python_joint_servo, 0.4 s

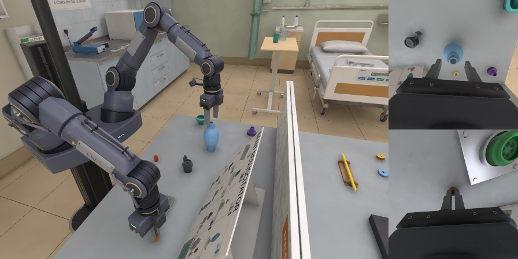R joints -3 66 -1 59 -23 57 12, 626 -166 25, 0 -1 -100, -5 100 -1, 7. L joints 3 34 -5 84 -20 61 6, 523 295 168, 0 0 -100, -6 100 0, 58. Torso joints 533. Base. Camera 967 -387 625, -53 66 -53, 80 60 -3
right.servo_j([-0.050, 1.155, -0.022, 1.036, -0.402, 1.001, 0.214])
right.gripper.move(0.007)
left.servo_j([0.045, 0.591, -0.094, 1.471, -0.341, 1.064, 0.097])
left.gripper.move(0.058)
torso.move(0.533)
base.move(0.000, 0.000, 0.000)

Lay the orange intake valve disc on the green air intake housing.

right.servo_j([-0.086, 1.084, -0.023, 1.104, -0.398, 1.014, 0.243])
right.gripper.move(0.008)
left.servo_j([0.045, 0.590, -0.095, 1.472, -0.341, 1.063, 0.097])
